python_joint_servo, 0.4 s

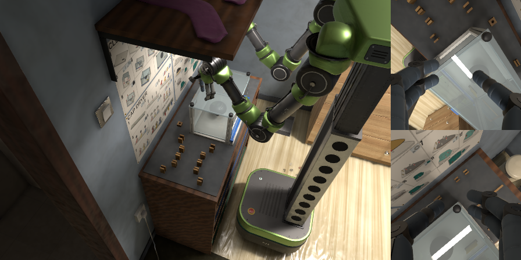R joints 9 14 121 25 -93 117, 601 -285 1162, 38 -27 -88, -57 -82 0, 30, tips 0 -24 146, 12 23 147, -12 23 147. L joints -13 15 124 20 -102 159, 513 85 1155, 1 0 -100, 71 -70 0, 45, tips 0 31 145, 12 -30 146, -12 -30 146. Torso joints 759. Base. Camera 180 1062 2105, 24 -60 -76, -93 -36 0
right.servo_j([0.157, 0.240, 2.113, 0.437, -1.615, 2.034])
right.gripper.move(0.030)
right.move_thumb(0.000, -0.024, 0.146)
right.move_index(0.012, 0.023, 0.147)
right.move_middle(-0.012, 0.023, 0.147)
left.servo_j([-0.224, 0.257, 2.158, 0.352, -1.774, 2.772])
left.gripper.move(0.045)
left.move_thumb(0.000, 0.031, 0.145)
left.move_index(0.012, -0.030, 0.146)
left.move_middle(-0.012, -0.030, 0.146)
torso.move(0.759)
base.move(0.000, 0.000, 0.000)

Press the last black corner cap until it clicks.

right.servo_j([0.160, 0.228, 2.140, 0.440, -1.624, 2.037])
right.move_thumb(0.000, -0.025, 0.146)
left.servo_j([-0.229, 0.247, 2.184, 0.349, -1.783, 2.778])
base.move(-0.053, 0.000, 0.000)
